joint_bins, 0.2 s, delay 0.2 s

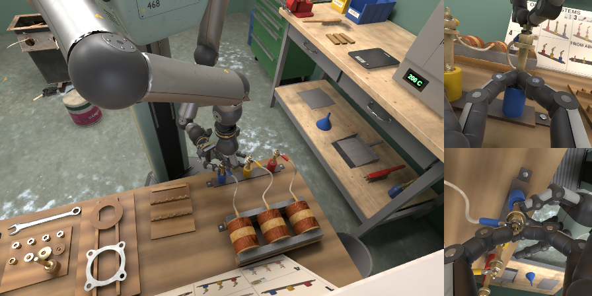R joints 86 13 -120 105 -61 -9 0, 392 -42 124, -4 0 -100, -100 0 4, 9, tips 0 -15 129, 23 98 133, 0 12 130, -23 101 131. L joints -9 -3 -62 47 67 44 132, 375 -35 62, 94 -28 19, -30 -95 10, 0, tips 0 7 144, 23 -96 134, 0 -6 148, -23 -95 135. Torso joints 895. Base. Camera 728 -372 762, -46 44 -77, 67 74 3

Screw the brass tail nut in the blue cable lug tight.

138 121 114 130 141 133 46 18 128 128 128 128 128 128 128 128 128 128 128 128 128 128 128 128 128 128 128 1 128 128 128 128 128 128 128 128 128 128 128 128 128 128 128 128
